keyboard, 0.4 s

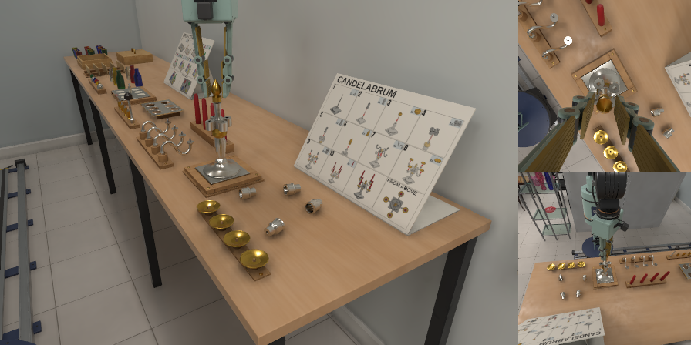R -117 243 981, 0 100 0, 99 0 -14, 36. Base. Camera 507, -1 45 89, 100 2 0

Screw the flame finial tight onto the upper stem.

> q35
